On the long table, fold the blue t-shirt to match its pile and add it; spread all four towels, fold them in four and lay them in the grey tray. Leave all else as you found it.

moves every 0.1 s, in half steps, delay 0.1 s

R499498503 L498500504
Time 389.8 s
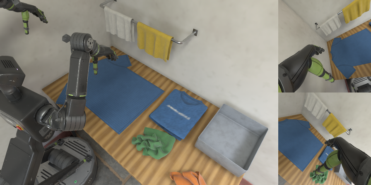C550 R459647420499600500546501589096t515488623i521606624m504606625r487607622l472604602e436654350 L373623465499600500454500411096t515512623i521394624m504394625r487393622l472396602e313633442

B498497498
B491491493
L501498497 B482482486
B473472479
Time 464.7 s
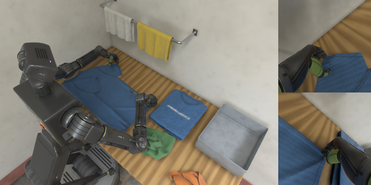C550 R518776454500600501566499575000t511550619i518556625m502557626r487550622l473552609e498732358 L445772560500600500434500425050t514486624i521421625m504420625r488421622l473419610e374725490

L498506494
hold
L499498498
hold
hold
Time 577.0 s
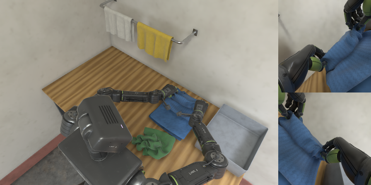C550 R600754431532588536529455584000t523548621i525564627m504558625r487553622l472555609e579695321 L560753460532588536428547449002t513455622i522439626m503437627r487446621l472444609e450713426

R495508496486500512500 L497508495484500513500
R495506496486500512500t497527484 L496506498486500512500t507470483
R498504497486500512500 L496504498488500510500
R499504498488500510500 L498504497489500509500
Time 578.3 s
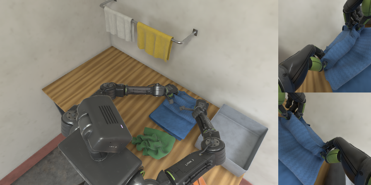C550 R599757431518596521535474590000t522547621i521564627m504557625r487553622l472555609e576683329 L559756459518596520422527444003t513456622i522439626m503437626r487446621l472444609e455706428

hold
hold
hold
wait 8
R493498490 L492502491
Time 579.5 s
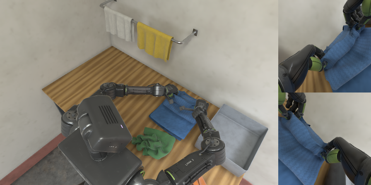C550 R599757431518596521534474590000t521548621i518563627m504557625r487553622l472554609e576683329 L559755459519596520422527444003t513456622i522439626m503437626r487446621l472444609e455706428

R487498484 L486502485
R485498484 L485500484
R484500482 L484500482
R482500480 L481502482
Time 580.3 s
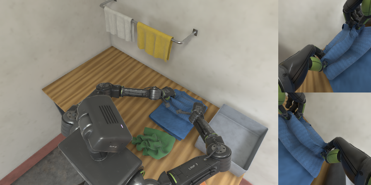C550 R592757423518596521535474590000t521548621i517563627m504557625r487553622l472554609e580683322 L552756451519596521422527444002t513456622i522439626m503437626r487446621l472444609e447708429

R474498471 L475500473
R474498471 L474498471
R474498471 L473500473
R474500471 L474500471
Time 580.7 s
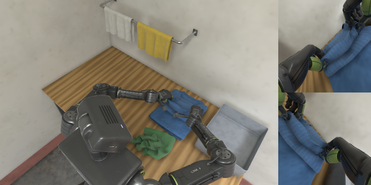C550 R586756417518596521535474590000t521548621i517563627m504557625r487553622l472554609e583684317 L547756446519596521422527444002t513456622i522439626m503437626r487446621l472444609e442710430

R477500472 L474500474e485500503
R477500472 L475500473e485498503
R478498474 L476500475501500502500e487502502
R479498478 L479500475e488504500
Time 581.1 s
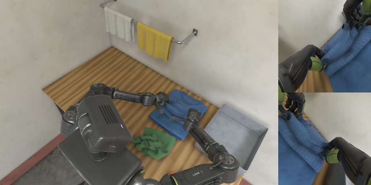C550 R582757412518596521534474590000t521548621i517564627m504557625r487553622l472554609e584685312 L542756441519596521422528444002t513456622i522439626m503437626r487446621l472444609e438710430

R481498479 L481500479e491502501
R482498480 L481498482
R484500482 L482500483
R486498483e503494493 L485500484
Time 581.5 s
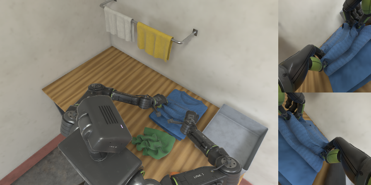C550 R578757408518596521534474590000t521548621i517564627m504557625r487553622l472554609e585685310 L539756437519596521422528444002t513456622i522439626m503437626r487446621l472444609e435711431

R488500486 L487500484
R492498491
hold
L497500499
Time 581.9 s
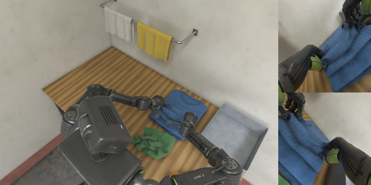C550 R577757406518596521535474590000t521548621i517564627m504557625r487553622l472554609e586685309 L537756435519596521422527444002t513456622i522439626m503437626r487446621l472444609e434712431

hold
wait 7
R496498493 L494498494498500501500
R492500491 L491498489
R490500488498500501500 L488500489
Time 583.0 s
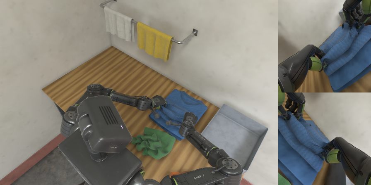C550 R576757406518596521534474590000t521548621i517564627m504557625r487553622l472554609e586685308 L537756434518596521422527444002t513456622i522439626m503437626r487446621l472444609e434712431

R488500486 L487500487499500503500
R487500484498500501500 L485500484
R485500481 L484500482497500502500
R484500479 L484500482
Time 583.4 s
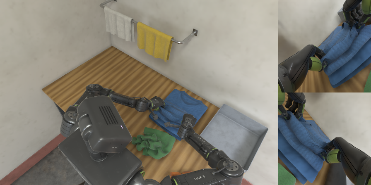C550 R573757402517596520534475591000t521548621i517564627m504557625r487553622l472554609e586685307 L533756431517597519422525443002t513456622i522439626m503437626r487446621l472444609e432712431

R484500479498500501500 L484500482
R485500481 L484500482499500503500
R486500483498500501500 L484500482498500504500
R485500484 L485500484e496494501
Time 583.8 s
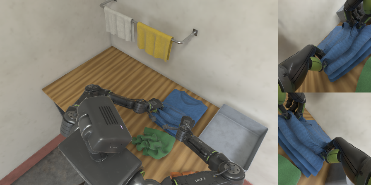C550 R570757399517597519534476591000t521548621i517564627m504557625r487553622l472554609e587686304 L531756428516597519422524443002t513456622i522439626m503437626r487446621l472444609e430713431

R486500485498500504500 L486500485
R490502488 L487500487498500501500
R491502489 L488502489
hold
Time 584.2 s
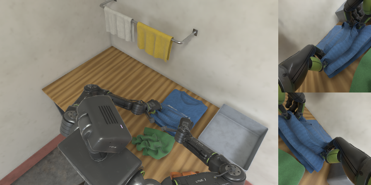C550 R568758396515597518535477591000t521548621i517564627m504557625r487553622l472554609e587686303 L528756425516597518422524443002t513456622i522439626m503437626r487446621l472444609e429712431

R498498497
hold
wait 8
R499492498501502497500 L500494500
R503484501 L501486502502500499500
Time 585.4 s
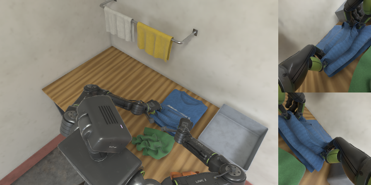C550 R568757396516597518535477591000t521548621i517564627m504557625r487553622l472554609e587686303 L528756425516597518422523443002t513456622i522439626m503437626r487446621l472444609e429712431

R502480503502500496500e501486502 L505482504503500498500
R505482504502500496500e499490506 L506484506503500498500
R506488506503502498500e499494506 L508490509503500498500i498522491
R508494509e499500506 L509494511
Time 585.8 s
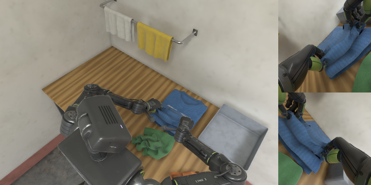C550 R570754398518596520535474590000t521548621i517563627m504557625r487553622l472554609e587684303 L530753427517596521422526443002t514456622i523440626m503437626r487446621l472444609e430711431

R510496512502500499500e499500506 L510496512502500499500
R512498514 L512498514
R514498517 L515498519502500499500
R516500518502500499500 L518498520
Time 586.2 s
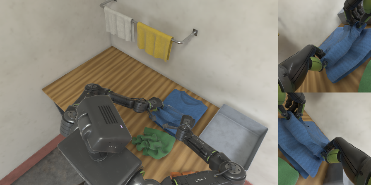C550 R573754401519596521535474590000t521548621i517563627m504557625r487553622l472554609e587684305 L533753431518596521422527443002t514456622i523440626m503437626r487446621l472444609e431711431

R519498521 L519498521502500499500
R520498523 L520498523
R520498523502500499500 L520500523501500497500
R520498523 L520500523
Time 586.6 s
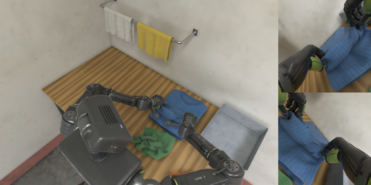C550 R577754406519596522534473590000t521548621i517564627m504557625r487553622l472554609e586684308 L537753435519596522422528444002t514456622i523440626m503437626r487446621l472444609e434710431

R520498523e494496520 L517500522502500499500
R520498523501500497500e494496520 L516498521e516492502
R518498520e495500515 L516498518502500499500
R516498518502502499500e496502512 L516498518
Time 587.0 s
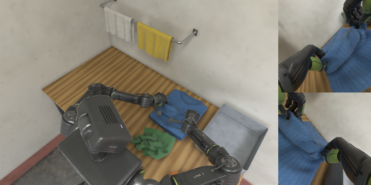C550 R582754411520595522534472590000t521548621i517564627m504557625r487553622l472554609e585684311 L542754441519596523422529444002t514456622i523440626m503437626r487446621l472444609e437709431

R515500516e494504516 L515500516
R513498516502500499500e494502516 L513496516
R508498509 L507498510
R501502502
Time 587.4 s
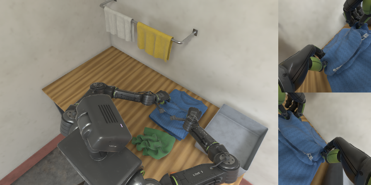C550 R584755414521595523534471590000t521548621i517564627m504557625r487553622l472554609e584684313 L544754444519596523422529444002t514456622i523440626m503437626r487446621l472444609e439708431

hold
L499496498502500499500
hold
hold
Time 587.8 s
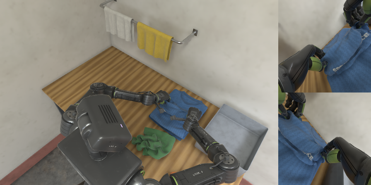C550 R584755414521595523534471589000t521548621i517564627m504557625r487553622l472554609e584684313 L544754444519595523422529444002t514456622i523440626m503437626r487446621l472444609e439709431

hold
R499498498
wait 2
R504490502503500498500 L502492503502500496500
R507484507505500497500 L507484507504500495500
R509482511506500494500 L508482509506500494500
R509480513506500494500 L509480511506500494500
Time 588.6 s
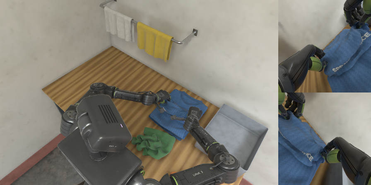C550 R585753416522594525533468589000t521548621i517564627m504557625r487553622l472554609e584684313 L546752445522594525423532445002t514456622i523440626m503437626r487446621l472444609e440709431

R508480512507500496500 L508480512507500496500
R509478511507500496500 L510478512508500495500
R512480511506500494500 L510480512507500493500
R512478514507500493500 L512478514507500493500
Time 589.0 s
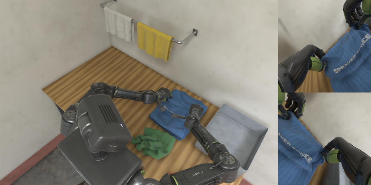C550 R588749419526592529532463587000t521548621i517564627m504557625r487553622l472554609e584684314 L548748448526592530425538447002t514455622i523440626m503437626r487446621l472444609e441708430

R513476516510500493500 L512476514507500493500
R513476516510500493500 L513476516509500492500
R514476515507500493500e497498509 L515476516509500492500
R514474517509500492500r500499500e496494512 L516476518509500492500
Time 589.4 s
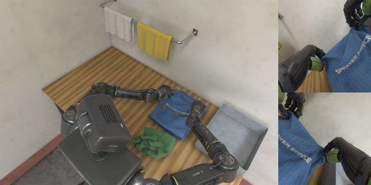C550 R592744423531588535529456585000t521549621i517564627m504557625r487553622l472554609e584685314 L552743452531588536427546449002t514455622i523440626m503437626r487446621l472444609e442708430

R518470520511500491500e497502509 L518472520511500491500
R518472520511502491500e495508510 L516472521511500491500
R518466520511502491500 L519464521510500489500
R519466521511500491500 L518466524511500491500r500501500
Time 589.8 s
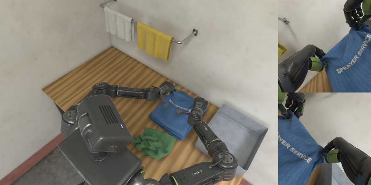C550 R596737428537583542527448581000t521549621i517564627m504557625r487552622l472554609e583684316 L556736457537583542431555453002t514455622i523440626m503437627r487446621l472444609e444707430

R519470521511500491500 L520470523511500491500
R521470525512500490500 L521470525512500490500m502514494
R521478525512500490500 L522478526512500490500
R523486528513500491500 L525486527511500491500
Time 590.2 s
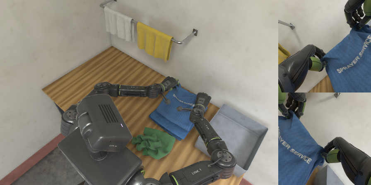C550 R601732434543577548522440577000t521549621i517564627m504557625r487552622l472554609e582687318 L562731463542577548435563458002t514455622i523440626m504437627r487447621l472444609e448708429

R529496534510500493500 L529496534509500492500e531502492
R534502537507500493500 L532502539507500493500
R532506539506500494500e473524546 L532506539507500493500
R526510533507500496500e471524540 L527508530506500494500
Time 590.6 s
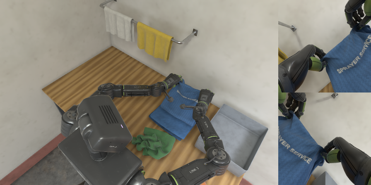C550 R609732442546572552519434573000t521549621i517564627m504557625r487552622l472554609e578692325 L569731472546571553438568462002t514455622i524440626m505437627r487447621l472444609e455708426

R514518517505500497500e477530527 L514518517504500495500
R505524504503502498500 L503522505
R498530497 L498532497
R494538494 L494540494
